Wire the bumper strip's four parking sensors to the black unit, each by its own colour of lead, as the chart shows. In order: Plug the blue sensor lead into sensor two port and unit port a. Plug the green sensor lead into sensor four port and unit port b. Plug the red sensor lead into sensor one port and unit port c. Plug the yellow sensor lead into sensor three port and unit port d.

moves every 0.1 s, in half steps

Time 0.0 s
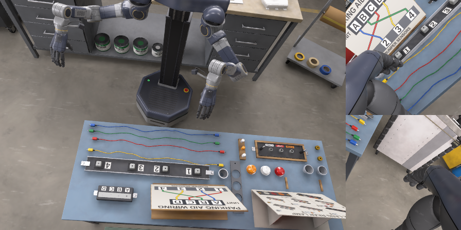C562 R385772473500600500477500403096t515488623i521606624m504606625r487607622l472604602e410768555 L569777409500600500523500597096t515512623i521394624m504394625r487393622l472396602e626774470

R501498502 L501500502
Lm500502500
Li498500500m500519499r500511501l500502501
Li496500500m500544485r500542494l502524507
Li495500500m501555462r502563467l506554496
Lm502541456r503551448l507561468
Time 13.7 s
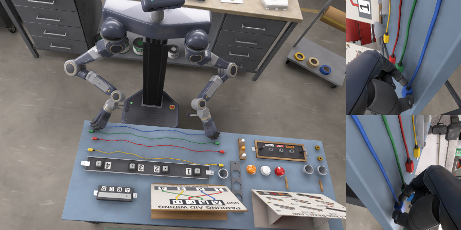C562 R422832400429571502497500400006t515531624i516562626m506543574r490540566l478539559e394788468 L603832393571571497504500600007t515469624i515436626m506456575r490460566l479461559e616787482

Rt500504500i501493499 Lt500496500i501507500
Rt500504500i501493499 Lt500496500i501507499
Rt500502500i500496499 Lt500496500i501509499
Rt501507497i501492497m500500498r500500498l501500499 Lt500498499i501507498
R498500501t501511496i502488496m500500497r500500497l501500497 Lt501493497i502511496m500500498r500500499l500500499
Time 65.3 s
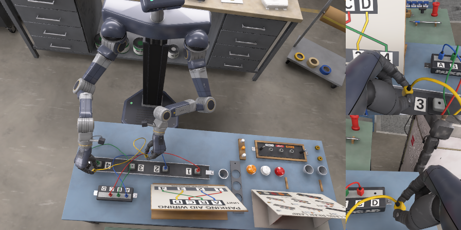C562 R438799324536589473452493413003t514533625i516558626m507545563r490543556l478542551e413785432 L499802347450582471456505590004t515467624i516441626m507455565r490458558l478458552e577791422

R510550446488508467500 L444570506494492528500t501491497i501509497e468546535
R507562455488508470500 L463562505494494520500t501489497i501511496m500500498r500499499l500500499e479536530
R506568462487510473500 L478544503495496515500t502488496i502512495
R505558475490508478500 L491522501t502489497i502510497
R505542485493506486500 L499506503t501494498i501505498r500500499
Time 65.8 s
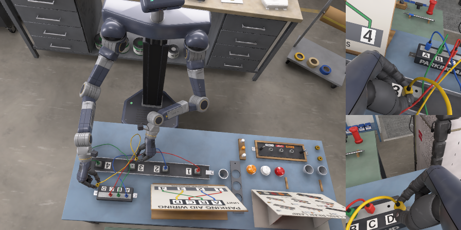C562 R441812311555575463445499417003t514533625i516558626m507545563r490543556l478542551e421789430 L489816347439571466451500587003t515467624i516442625m507455564r490457557l478458552e572799429

R501522494496504493500
Rt503513496i502487495r500501500 Li500506498m500500501r500500501l501500501
Rt502509498i501490497
Rm500499501r500500501l501500501
hold
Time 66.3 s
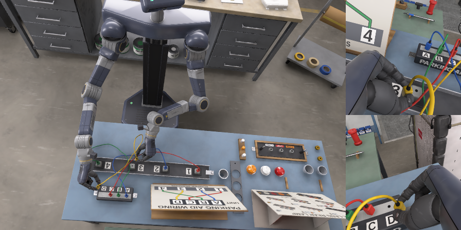C562 R441816310558571460443500418004t515533625i516558626m507545563r490543556l478542551e422790431 L489816347438571466451500587004t515467624i516441625m507455564r490457558l479458552e572799429

Ri502490497m500499502r500499501
R504498502 L503498501
R506496501
R504496502 L503498501
hold
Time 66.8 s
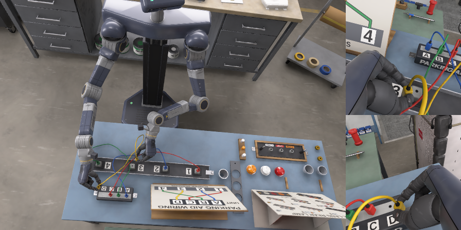C562 R442816310558571460443500418003t515533625i516558627m507544565r490542557l478542552e422790431 L489816347438571466451500587004t515467624i516441625m507455564r490457558l479458552e572799429

hold
hold
hold
hold
hold
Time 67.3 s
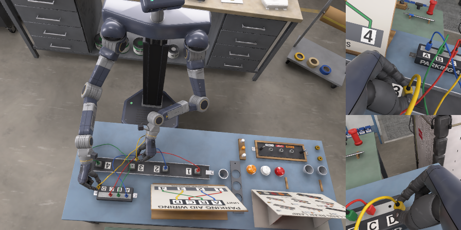C562 R441816310558571460443500418003t515533625i516558627m507544565r490542557l478542552e422790431 L489816347439571466451500587004t515467624i516441625m507455564r490457558l479458552e572799429

hold
hold
hold
hold
hold
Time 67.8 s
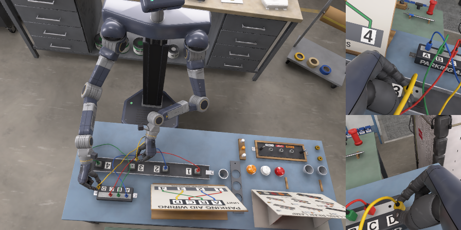C562 R441816310558571460443500418003t515533625i516558627m507544565r490542557l478542552e422790431 L489816347438571466451500587004t515467624i516441625m507455564r490457558l479458552e572799429

R507498493499498496500 L494500494
R513500484502500492500 L487502487
R516504477502500489500 L481502479501498497500
R518506476502500489500 L479502475
R515504479501500490500 L482504480499500498500
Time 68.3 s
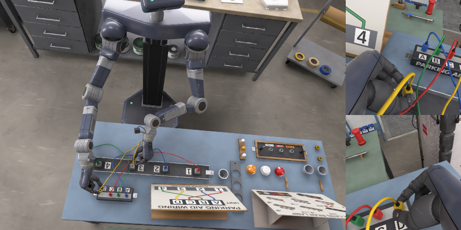C562 R445817305563567461444505418003t515533625i516558627m507544565r490542557l478542552e425786426 L485817342440572465451500587004t515467624i516441625m507455564r490457558l479458552e568797425

R512506485500500493500 L490504488
R507506493 L494506494499500498500
R504506499 L497508499
R502510503 L501510502
R502512503 L501512502
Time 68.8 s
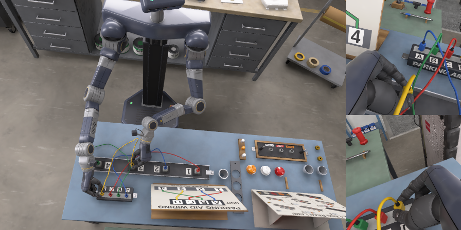C562 R446819302565565461444507418003t515533625i516558627m507544565r490542557l478542552e427785423 L483819340440572465451501587004t515467624i516441625m507455564r490457558l479458552e566796424

hold
Rt502512497i501489497 L501506502t500493498i502509497
Rt502513496i502487496m500500499 Lt500492498i502510497r500500499l500500499
Rt502515495i502486495r500501499 Lt500490497i502511496m500500499
R501504504t501516495i502484494m500501498l500500499 Lt500489497i502513496
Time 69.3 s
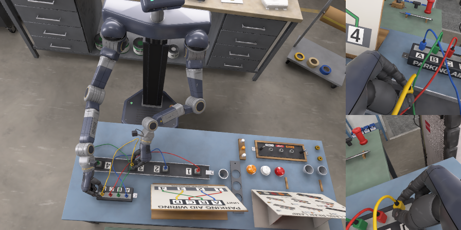C562 R446820302565565461444507418003t516533625i517558627m507544564r490542557l478542552e428785423 L483820340440572465451501587003t516467624i516442625m507455564r490457557l478458552e566796424

Rt501517494i502483493 Lt500487496i502514495r500500499
Ri502482493 Li502514495
hold
R502504503t502521492i504478491 Lt501482494i503518493
R502508506t503531487i506469485m500500501 L502508503t502473489i504527487
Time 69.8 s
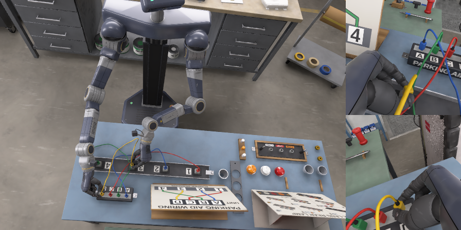C562 R446820302565565461444507418003t516534625i516558626m507545563r490543556l478542551e428785423 L483820340440572465451501587003t516467624i518442625m507455563r490457556l478458551e566796424

R502512506t503534485i507466483 L502512503t502470487i504530485
R502516506i506465482m500499500 L504516502i503530484
R502518506m500500499 L501520502
R503522508 L501522502t503469486e500498500
R503526508 L501524504
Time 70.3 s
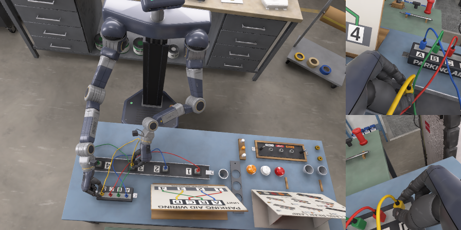C562 R446821302565564460444506418002t516534625i516558627m507545563r490543556l478542551e428785423 L483821341440571464451502587002t517466624i517443625m507455563r490457556l478458551e566797425

R504528507 L501528504
R504530507 L501530504
R503530508
L501524504
hold
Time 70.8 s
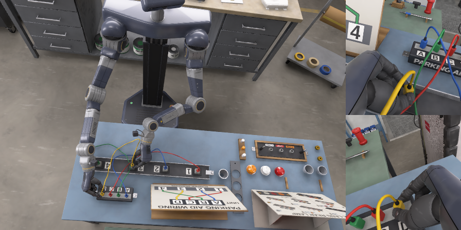C562 R446822302566564459443506418002t517534625i516558627m507545563r490543556l478542551e429785423 L484822340439571464451502587002t518466624i517443625m507455563r490457556l478458551e567797425

hold
R503520508 L501522504
R503512505 L499514503
R502504503 L498504501
R501498502504500499500 L498498501
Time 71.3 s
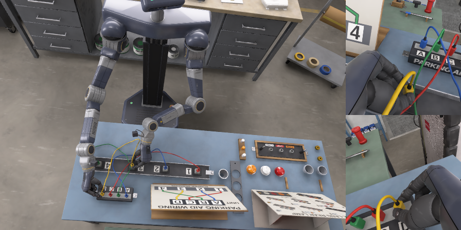C562 R446822302565564460444507418002t516534625i516557626m507545563r490543556l478542551e428785423 L483822340440572465451502587002t517466624i517443625m507455563r490457556l478458551e566797425

R501492502 L500494500
R501492502
Rt503531486i506469484r499500499 Lt502472488i505528486m500499499r500499499l500500499
Rt503527489i505473487 L501496502t501480493i503521491
Rt503530487i506470485 Lt500486496i502515495l500499499
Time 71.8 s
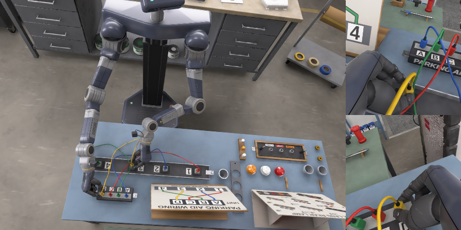C562 R446821302565565461443508418002t515534625i516557626m507545563r490543556l478542551e428785423 L483822340440573465451501587003t517466624i520443626m507455562r490457556l478458551e566796424

Rt503524491i505475490
R501498504t501508498i502491498 L501500502t500491497i498510496m500501502r500501502l500501501
R501500504t500499500i500501500 L501504502t500501499i499497499m499500505r500501504l500501504
Rt500498500i500502500 Lt500508500i499489499m499502507r500504507l501503508
R501498504t500497499i499503499 L504500502t500509501i499487500m500501509r500502508
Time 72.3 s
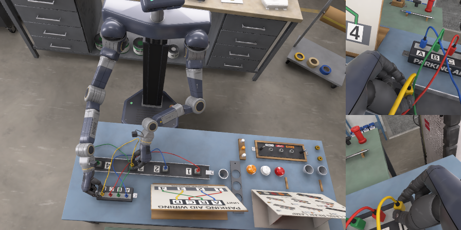C562 R446821302566565461444508418006t515531625i516560627m507545563r489543556l478542551e428785423 L483822340440572465451501587010t515471624i516436625m506456568r490460561l478460556e566796424

R490484511t500496499i499504499 L513486508t500509501
R480464520t500490500i499511499m500498503r500498504l501499504 L523468516t500504500i499496500m500501504l500500502
R473440527t501493500m500499504r500499504l500499503e462502518 L530446524t500501500m500500502r500500502e527496501
R471420533i500506500m500499508r501498507l501498506 L532428524i500501500r500500501e530490495
R474406534m500500505l500499503 L531414525e525484491
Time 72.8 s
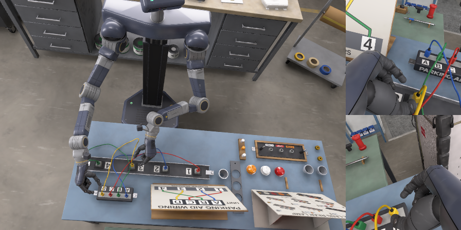C562 R440807308565565461443507418019t515523624i515570626m507544569r490541562l478540556e421786428 L490809345440572465451501587019t515477624i515430625m507457574r490460566l478461559e572796425

R481402536r500500503l500500503 L528408525e519478485
R483408551m500500502r500500502l500500502 L529412534e520480487
R484424570t500501500r500500502l501499502 L535420546e523486495
R486450588m499500502r500500502l501500501 L540438562e528500510
R489472600m499500502r500500502l501500501 L546458575e529512526
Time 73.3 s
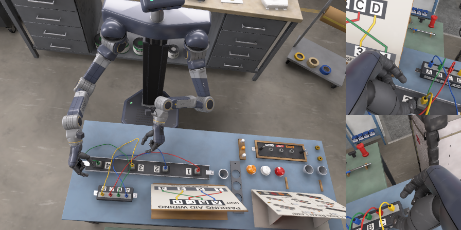C562 R435788323565565460443507418018t515524624i515570626m507543572r490541565l479539559e412788436 L498790355440572465451502587018t515477625i515430625m507457574r490460566l478461559e578793424

R492490601m500500502l500500501 L550480584e531526544
R494498593m500500502 L550492587e531532554
R495502573 L546500582e526532557
R498500552 L543502573e521528558
R500500526 L532502556
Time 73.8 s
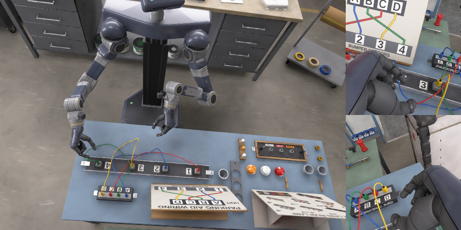C562 R433787345565565460443507418018t515524624i515570626m506543574r490541566l479539560e411798451 L512787378440572465451502587018t515477625i515430625m507457574r490460566l478461559e586801439

L521500539
L511500521
hold
hold
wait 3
R499500503 L501500502
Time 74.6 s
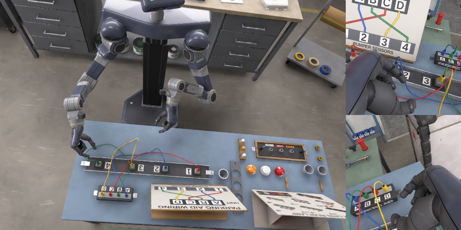C562 R433787345566565461444508418018t515524624i515570626m506543574r490541566l479539560e411798452 L514787381440572465451501587018t515477625i515430625m507457574r490460566l478461559e586803443

L501502504
hold
hold
hold
hold
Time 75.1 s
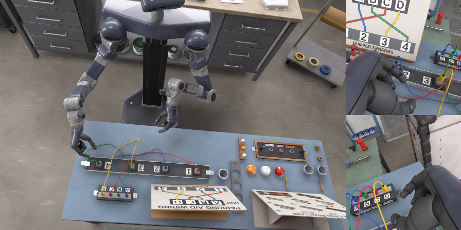C562 R433787345566565461444508418018t515524624i515570626m506543574r490541566l479539560e411798452 L514787382440572465451501587018t515477625i515430625m507457574r490460566l478461559e586803444

hold
hold
hold
hold
hold
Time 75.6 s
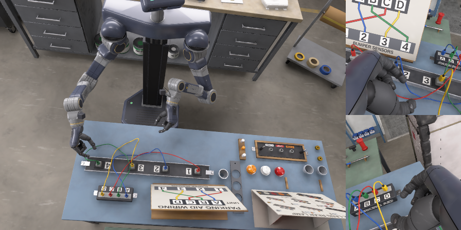C562 R433787345566565461444508418018t515524624i515570626m506543574r490541566l479539560e411798452 L514787382440572465451501587018t515477625i515430625m507457574r490460566l478461559e586803444

done
